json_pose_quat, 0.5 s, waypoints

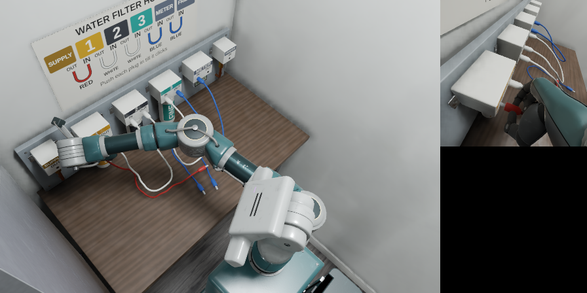R 664 57 957, 36 10 -93, -3 -99 -12, 2, tips 19 34 106, 19 57 107, 6 46 62, -10 44 56, -22 42 51. Base. Camera 29 258 1916, 34 -45 -83, -71 -70 9
{"arm": {"position": [0.664, 0.057, 0.957], "rotation": [0.055, -0.981, 0.026, -0.182], "gripper": 0.002, "thumb": [0.019, 0.034, 0.106], "index": [0.019, 0.057, 0.107], "middle": [0.006, 0.046, 0.062], "ring": [-0.010, 0.044, 0.056], "little": [-0.022, 0.042, 0.051]}, "base": [0.000, 0.000, 0.000]}

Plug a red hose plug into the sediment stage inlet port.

{"arm": {"position": [0.679, 0.054, 0.959], "rotation": [0.047, -0.980, 0.068, -0.181], "gripper": 0.000, "thumb": [0.024, 0.059, 0.090], "index": [0.024, 0.036, 0.091], "middle": [0.006, 0.046, 0.061], "ring": [-0.010, 0.044, 0.055], "little": [-0.022, 0.042, 0.050]}}
